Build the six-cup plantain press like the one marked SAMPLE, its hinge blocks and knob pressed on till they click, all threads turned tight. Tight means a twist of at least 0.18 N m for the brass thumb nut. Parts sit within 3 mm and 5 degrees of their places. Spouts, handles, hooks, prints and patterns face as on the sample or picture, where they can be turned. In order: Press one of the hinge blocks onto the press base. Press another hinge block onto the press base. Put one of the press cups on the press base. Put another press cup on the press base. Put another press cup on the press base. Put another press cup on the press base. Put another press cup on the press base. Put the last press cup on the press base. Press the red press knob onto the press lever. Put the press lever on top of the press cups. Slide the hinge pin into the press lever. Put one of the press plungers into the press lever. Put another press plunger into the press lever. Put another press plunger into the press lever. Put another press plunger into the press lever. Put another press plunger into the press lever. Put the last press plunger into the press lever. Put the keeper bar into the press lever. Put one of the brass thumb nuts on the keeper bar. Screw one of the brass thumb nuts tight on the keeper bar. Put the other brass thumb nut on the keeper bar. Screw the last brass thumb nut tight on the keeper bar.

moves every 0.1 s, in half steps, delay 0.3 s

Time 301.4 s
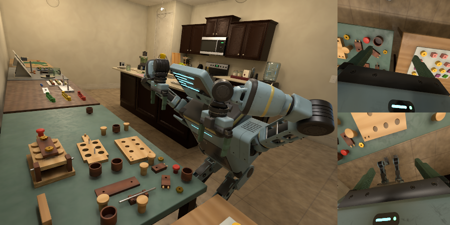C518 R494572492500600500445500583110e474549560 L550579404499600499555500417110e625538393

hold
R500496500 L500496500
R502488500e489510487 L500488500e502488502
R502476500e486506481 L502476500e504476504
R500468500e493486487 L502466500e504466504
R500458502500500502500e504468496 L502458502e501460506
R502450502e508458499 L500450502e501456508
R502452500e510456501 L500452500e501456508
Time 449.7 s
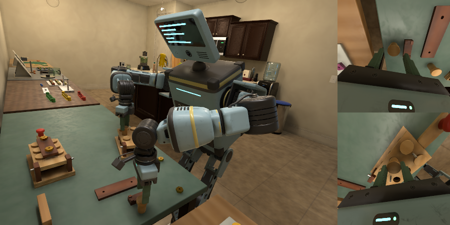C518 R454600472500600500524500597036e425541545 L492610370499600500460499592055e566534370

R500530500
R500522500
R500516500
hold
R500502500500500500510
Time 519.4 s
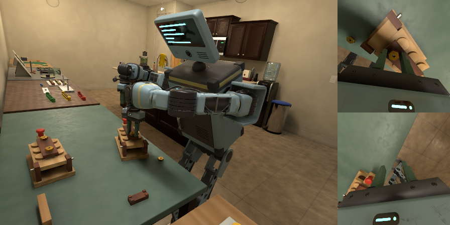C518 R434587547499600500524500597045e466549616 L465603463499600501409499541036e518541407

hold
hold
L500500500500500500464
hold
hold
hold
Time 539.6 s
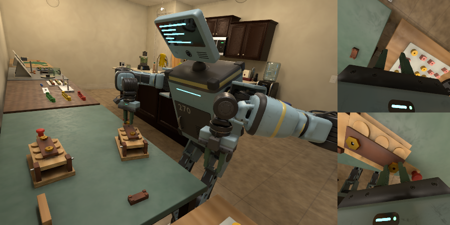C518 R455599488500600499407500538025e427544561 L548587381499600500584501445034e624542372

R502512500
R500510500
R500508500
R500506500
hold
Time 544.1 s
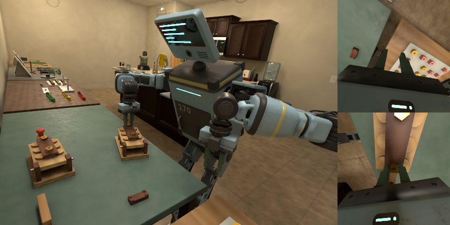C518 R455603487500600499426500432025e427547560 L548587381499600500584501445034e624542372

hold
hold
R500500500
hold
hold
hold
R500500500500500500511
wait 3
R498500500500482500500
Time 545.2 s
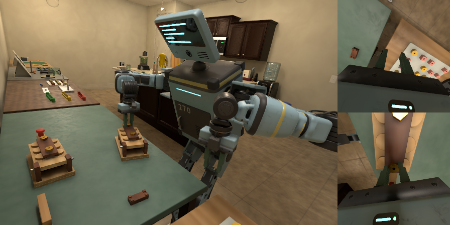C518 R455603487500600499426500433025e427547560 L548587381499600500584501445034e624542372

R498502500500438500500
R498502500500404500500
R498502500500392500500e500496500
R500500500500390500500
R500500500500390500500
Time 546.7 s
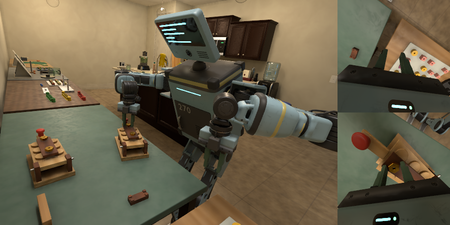C518 R455603487500600499599500489036e427546560 L548587381499600500584501445034e624542372

R500500500500390500500
R500500500500390500500
R500500500500390500500
R500500500500390500500e500496500
R500500500500390500500
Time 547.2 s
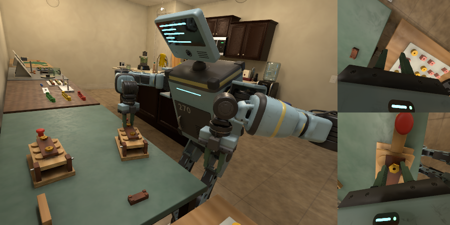C518 R455603487500600499559501581036e427546560 L548587381499600500584501445034e624542372

R500500500500390500500
R500500500500390500500e500496498
R500500500500390500500
R500500500500398500500
R500500500502420500500
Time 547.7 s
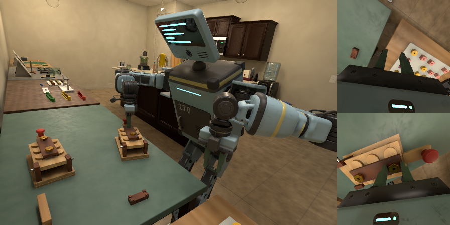C518 R455603487500600499470501595036e427546561 L548587381499600500584501445034e624542372

R500500500502446500500
R500500500500474500500
hold
hold
R500500500500502500464
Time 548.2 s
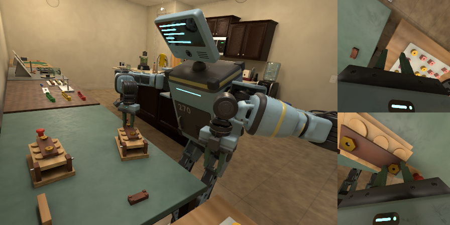C518 R455603487500600500406500533036e427546560 L548587381499600500584501445034e624542372

hold
R500500500500500500500
hold
R500500500500516500500e500492500
R500500500500558500500
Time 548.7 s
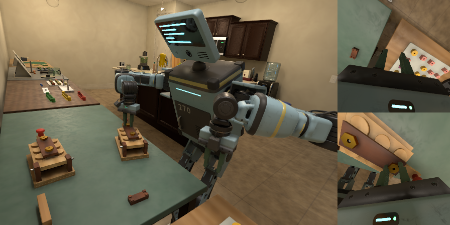C518 R455603487500600499405500531025e427546560 L548587381499600500584501445034e624542372

R500500500500592500500
R500500500500604500500
R500500500500606500500e500498500
R500500500500606500500
R500500498500606500500
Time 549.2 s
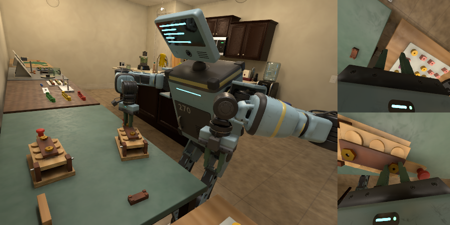C518 R455603487500600499418500557025e427546560 L548587381499600500584501445034e624542372

R500500498500606500500
R500500498500606500500e500498498
R500500500500606500500
R500500500500606500500
R500500500500606500500e500500498
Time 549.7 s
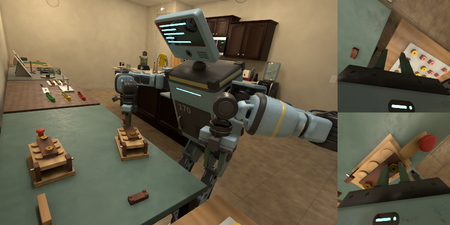C518 R455603487500600499513501599025e427546560 L548587381499600500584501445034e624542372

R500500500500606500500
R500500498500606500500
R500500498500606500500e498500502
R500500500500606500500
R500500500500606500500
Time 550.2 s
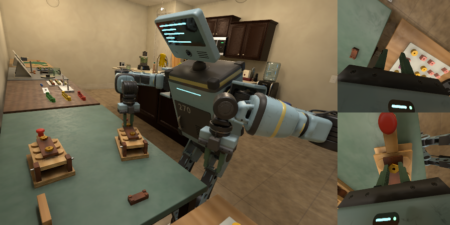C518 R455603487500600499591500542025e427546560 L548587381499600500584501445034e624542372

R500500500500606500500e500498500
R500500500500606500500
R498500500500606500500
R498500500500606500500
R500500500500606500500e500498500
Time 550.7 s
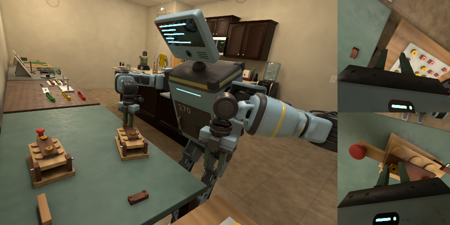C518 R455603487500600499584500445025e427547560 L548587381499600500584501445034e624542372

R500500500500606500500
R500500500500606500500
R500500502500606500500
R500500502500606500500e500498504
R500500500500590500500
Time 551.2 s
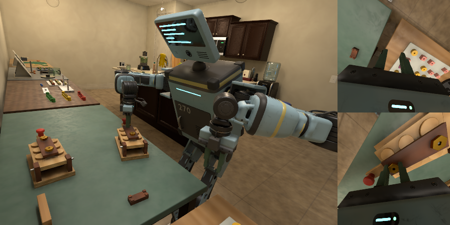C518 R455603487500600499499499400025e427547560 L548587381499600500584501445034e624542372

R500500500500548500500
R500500500500514500500
hold
hold
R500500500500500500511
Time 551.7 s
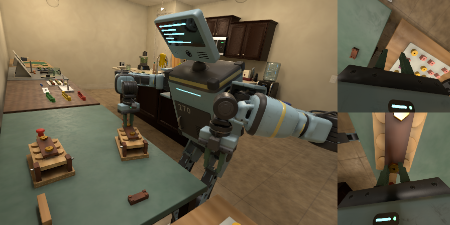C518 R455603487500600499426500432025e427547560 L548587381499600500584501445034e623542372

hold
hold
hold
R500500500500482500500
R500500500500440500500
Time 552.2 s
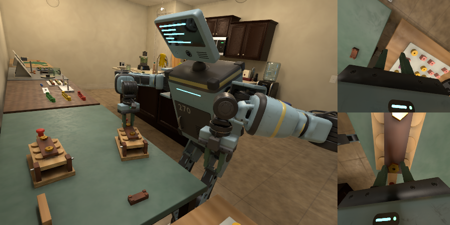C518 R455603487500600499426500433036e427548560 L548587381499600500584501445034e623542372

R500500500500404500500e500496502
R500500500500392500500
R500500500500390500500
R500502500500390500500e500496500
R500500500500390500500
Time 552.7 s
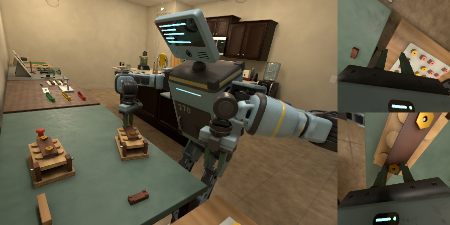C518 R455603487500600499468499405036e427547560 L548587381499600500584501445034e624542372

R500498500500390500500
R500500500500390500500
R500500500500390500500e500494500
R500500500500390500500
R500500500500390500500
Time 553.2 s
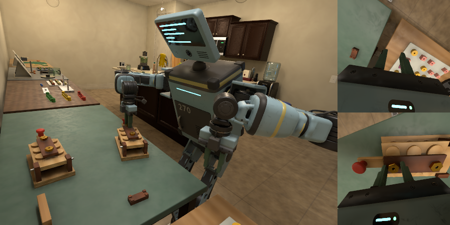C518 R455603487500600500566500425036e427547560 L548587381499600500584501445034e624542372

R500500500500390500500
R500500500500390500500e500494500
R500500500500390500500
R500500500500390498500
R500500500500390498500
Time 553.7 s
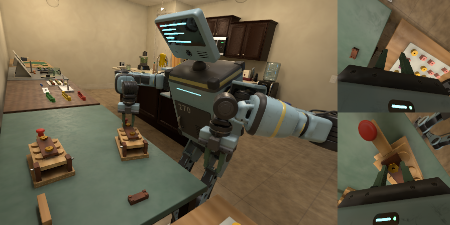C518 R455603487500600499598500520036e427547560 L548587381499600500584501445034e624542372

R500500500500390500500e498496504
R500500500500390500500
R500500500500390500500
R500498500500390500500e500494502
R500500500500390500500
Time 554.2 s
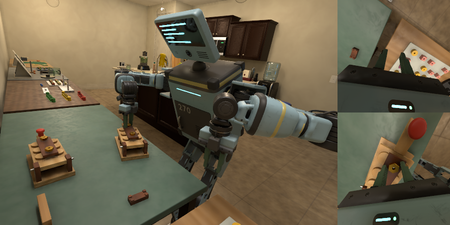C518 R455603487500600499542501591036e427546560 L548587381499600500584501445034e624542372

R500500500500390500500
R500502500500390500500
R500500500500398500500e500494500
R500500500500420500500
R500500500500446500500
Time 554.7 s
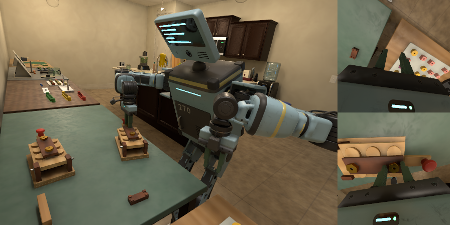C518 R455603487500600499434501575036e427546560 L548587381499600500584501445034e624542372

R500500500500474500500
hold
hold
R500500500500500500464
hold
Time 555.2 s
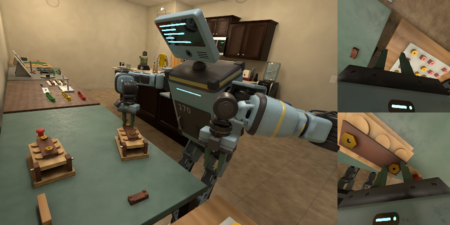C518 R455603487500600499405500530036e427545560 L548587381499600500584501445034e624542372

hold
hold
R500500500500518500500
R500500500500558500500
R500500500500592500500
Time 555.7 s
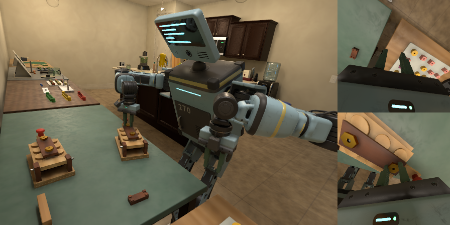C518 R455603487500600499405500530025e427545560 L548587381499600500584501445034e624542372

R500500500500604500500e500496500
R500500500500606500500
R500500500500606500500
R500500500500606500500
R500500500500606500500e500498500
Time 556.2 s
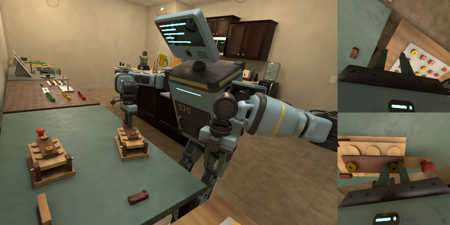C518 R455603487500600499446501584025e427546560 L548587381499600500584501445034e624542372

R500500500500606500500
R500500500500606500500
R500500500500606500500e500500498
R500500500500606500500
R500500500500606500500
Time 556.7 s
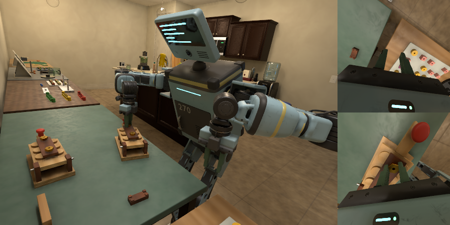C518 R455603487500600499542501591025e427546560 L548587381499600500584501445034e624542372

R500502500500606500500e500500498
R500502498500606500500
R500500498500606500500
R500500500500606500500
R500500500500606500500e500498502
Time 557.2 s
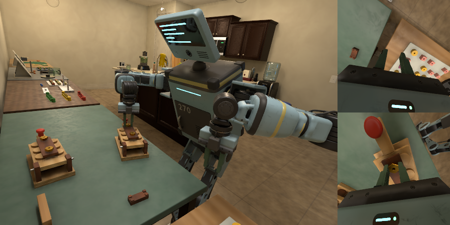C518 R455603487500600500599500513025e427546560 L548587381499600500584501445034e624542372

R500500500500606500500
R500500500500606500500
R500500500500606500500e500500500
R498500500500606500500
R498500500500606500500
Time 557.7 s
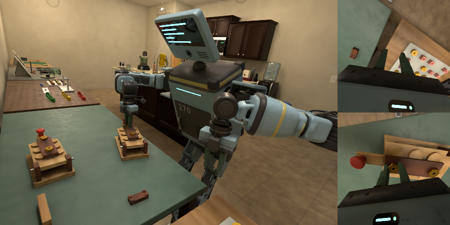C518 R455604487500600500571500430025e427547560 L548587381499600500584501445034e624542372

R500500500500606500500e500500500
R500500500500606500500
R500500500500606500500
R500500500500590500500
R500500500500548500500
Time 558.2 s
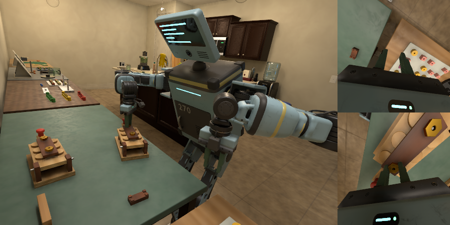C518 R455604487500600499469499405025e427547560 L548587381499600500584501445034e624542372

R500500500500514500500
hold
hold
R500500500500500500511
hold
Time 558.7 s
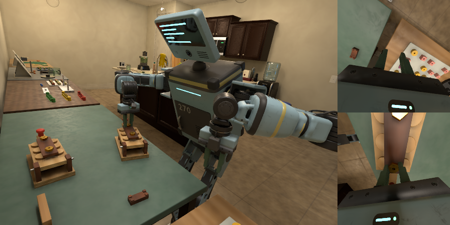C518 R455604487500600499426500433025e427548560 L548587381499600500584501445034e624542372

hold
hold
R500500500500482500500e500492498
R500500500500440500500
R500500500500404500500
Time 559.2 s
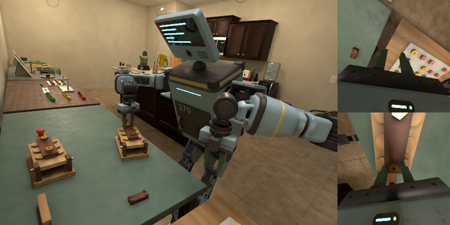C518 R455604487500600499426500433036e427548560 L548587381499600500584501445034e624542372

R500502500500392500500
R500500500500390500500e500494498
R500500500500390500500
R500500500500390500500
R500500500500390500500
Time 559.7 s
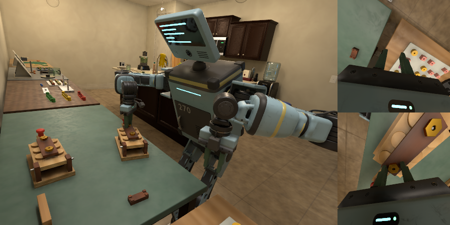C518 R455604487500600499478500402036e427548560 L548587381499600500584501445034e624542372

R500500500498390500500e500494502
R500500500498390500500
R500500500500390500500
R500498500500390500500
R500500500500390500500e500494500
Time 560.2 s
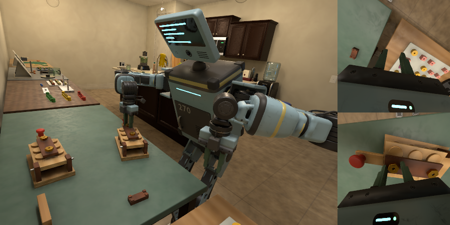C518 R455604487500600499580499440036e427547560 L548587381499600500584501445034e624542372

R500500500500390500500
R500500500500390500500
R500500500500390500500e500498500
R500500500500390500500
R500500500500390500500
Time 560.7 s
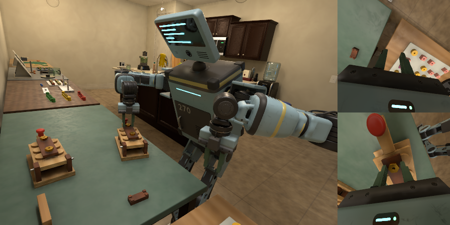C518 R455604487500600499592500540036e427546560 L548587381499600500584501445034e624542372

R500500500500390500500e500496502
R500500500500390500500
R500500500500390500500
R500502500500390500500e500498500
R500500500500390500500
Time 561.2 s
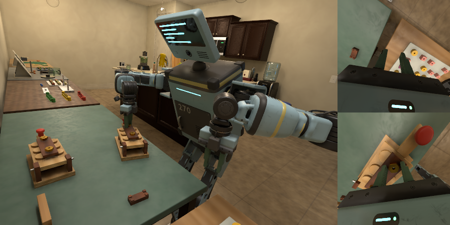C518 R455603487500600499512501599036e427546560 L548587381499600500584501445034e624542372

R500500502500390500500
R500500500500398500500
R500500500500420500500e500494498
R500500500500446500500
R500500500500474500500
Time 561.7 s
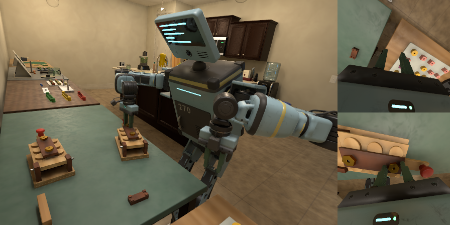C518 R455604487500600499420501560036e427546560 L548587381499600500584501445034e624542372

R500500500
hold
R500500500500502500464
hold
hold
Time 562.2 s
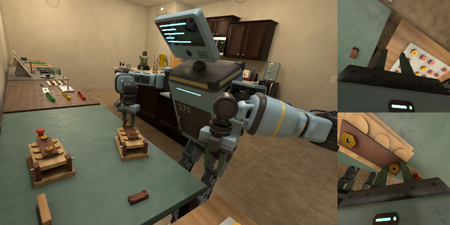C518 R455604487500600499405501530036e427545560 L548587381499600500584501445034e624542372

hold
R500500500500516500500
R500500500500558500500
R500500500500592500500
R500500500500604500500e500498498
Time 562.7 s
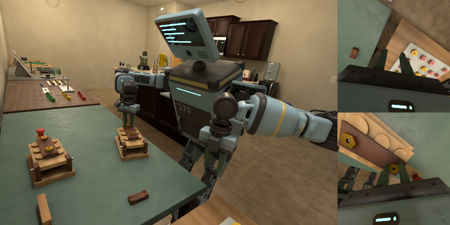C518 R455604487500600499405501533025e427545560 L548587381499600500584501445034e624542372

R500500500500606500500
R500500500500606500500
R500500500500606500500
R500500500500606500500e500498500
R500500500500606500500
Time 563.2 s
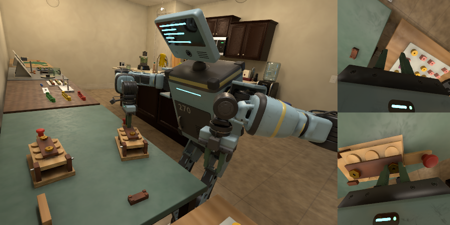C518 R455604487500600499465501594025e427546560 L548587381499600500584501445034e624542372

R500500500500606500500
R500500500500606500500e500500498
R500500500500606500500
R500500500500606500500
R500500500500606500500e500498498
